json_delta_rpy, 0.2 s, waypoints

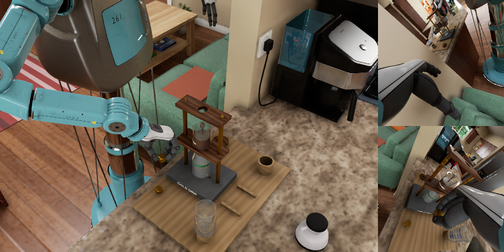R 396 -306 204, 0 0 -100, 66 75 0, 16, tips 15 32 124, 21 62 125, 4 63 125. L 200 510 244, 0 0 -100, -64 77 0, 96, tips 15 12 123, 21 -106 124, 4 -106 125. Base. Camera 772 -912 938, -32 68 -66, 91 42 -1

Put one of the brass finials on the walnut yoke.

{"right": {"position": {"x": -7.8, "y": 26.2, "z": 50.0}, "rotation": {"roll": 0.0, "pitch": 0.0, "yaw": 10.0}, "grip": 0.02, "thumb": {"thumb_x": 1.2, "thumb_y": 13.9, "thumb_z": -4.0}, "index": {"index_x": -0.5, "index_y": -9.0, "index_z": -3.0}, "middle": {"middle_x": 0.3, "middle_y": -4.9, "middle_z": -1.9}}, "left": {"position": {"x": 0.1, "y": 0.1, "z": 0.0}}, "base": {"forward": 0.0, "left": -0.1, "turn_left": 0.0}}
